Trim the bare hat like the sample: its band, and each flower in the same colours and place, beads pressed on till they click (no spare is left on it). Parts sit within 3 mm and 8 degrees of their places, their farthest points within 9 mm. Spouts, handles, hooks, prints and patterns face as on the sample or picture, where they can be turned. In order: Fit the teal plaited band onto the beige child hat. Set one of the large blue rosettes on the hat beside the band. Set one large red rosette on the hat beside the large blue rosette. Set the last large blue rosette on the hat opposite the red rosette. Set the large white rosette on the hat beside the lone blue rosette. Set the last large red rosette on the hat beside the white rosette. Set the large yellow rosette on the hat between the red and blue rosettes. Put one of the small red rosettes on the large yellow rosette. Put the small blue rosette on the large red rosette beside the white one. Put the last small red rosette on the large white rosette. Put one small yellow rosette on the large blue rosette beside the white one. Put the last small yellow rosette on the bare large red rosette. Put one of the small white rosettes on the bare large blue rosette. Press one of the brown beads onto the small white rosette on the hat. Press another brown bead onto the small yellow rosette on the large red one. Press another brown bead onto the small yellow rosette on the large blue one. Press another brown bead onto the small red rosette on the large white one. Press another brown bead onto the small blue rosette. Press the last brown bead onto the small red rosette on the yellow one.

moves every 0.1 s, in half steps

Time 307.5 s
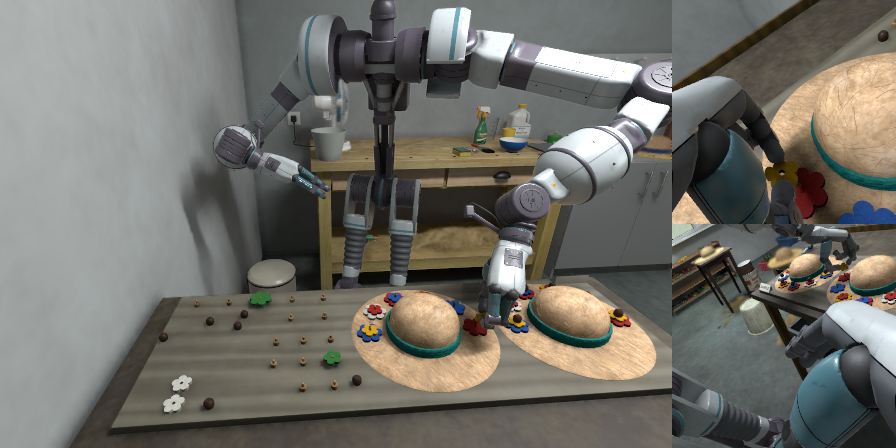C524 R478583509557562554566505425119t521486652i530630654m506630655e406571607 L575621393481598501524504597010t524464633i526421635m509446590e686517464

L491512517514510521500
L493516511511508519500
L496518504509506511500
L498518500504502506500e495500492
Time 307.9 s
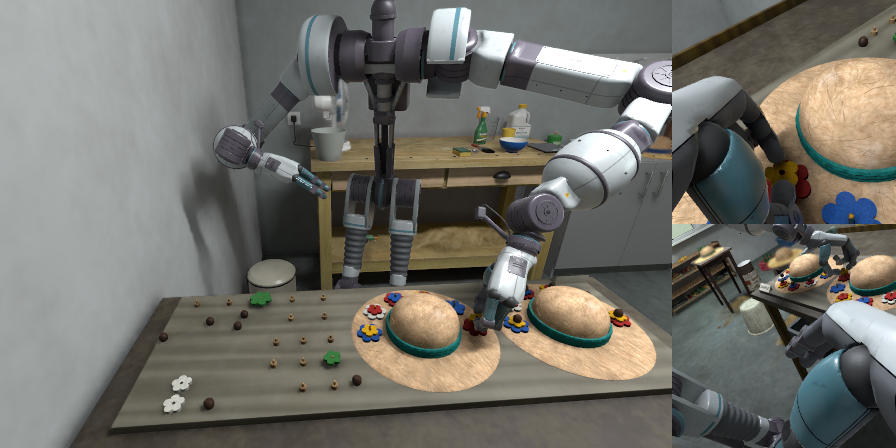C524 R478583509557562554566505425119t521486652i530630654m506630655e406571607 L574624395471595509529500596010t524464633i526421635m509446590e686517465

L498512500
L500508498
L500506500
hold
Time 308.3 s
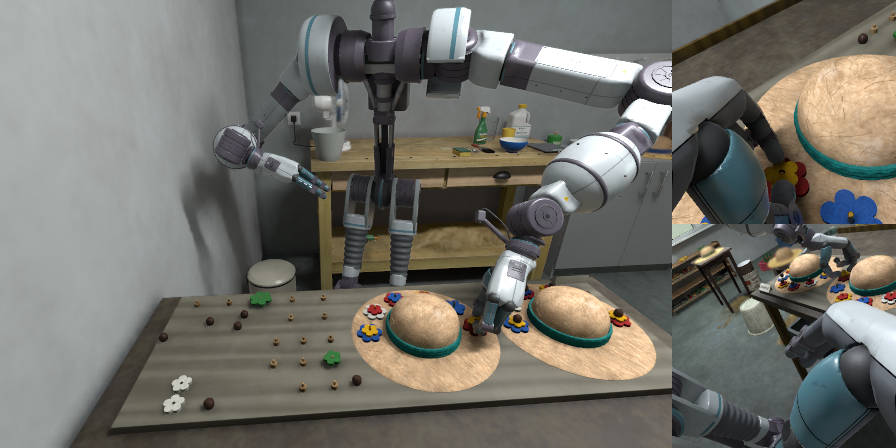C524 R478583509557562554566505425119t521486652i530630654m506630655e406571607 L574625395471595509529500596010t524464633i526421635m509446590e686517464

L500500500
hold
hold
hold
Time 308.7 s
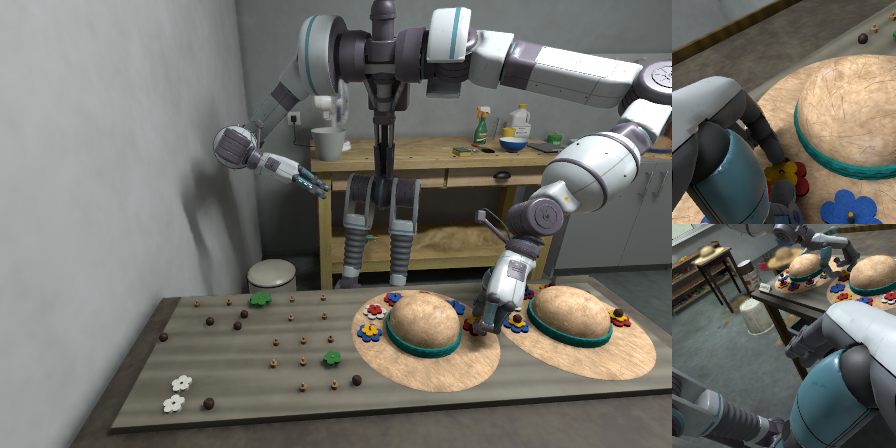C524 R478583509557562554566505425119t521486652i530630654m506630655e406571607 L574625395471595509529500596010t524464633i526421635m509446590e686517464

L500500502
Lt500503500i499497500m500500501
L502500502t500505501i499493500m500500503
Lt500506501i499493500m500500503
